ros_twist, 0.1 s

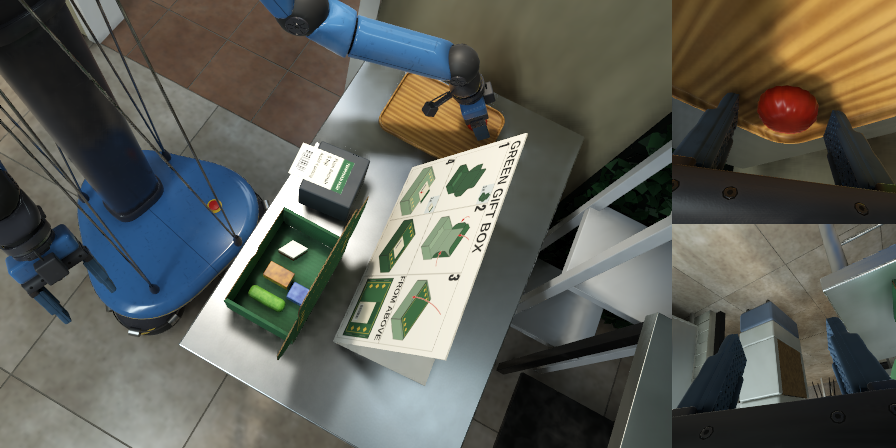R 319 -254 140, 57 -9 -82, 16 99 0, 70. L 584 584 24, 34 36 -87, -73 68 0, 74. Base. Camera 692 -184 991, -17 33 -93, 75 65 9

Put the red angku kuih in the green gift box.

right_twist: {linear: {x: 0.000, y: 0.000, z: 0.000}, angular: {x: 0.00, y: 0.00, z: 0.00}}
right_gripper: {position: 0.070}
left_twist: {linear: {x: 0.000, y: 0.000, z: 0.000}, angular: {x: 0.00, y: 0.00, z: 0.00}}
left_gripper: {position: 0.071}
cmd_vel: {linear: {x: 0.000, y: 0.000}, angular: {z: 0.00}}
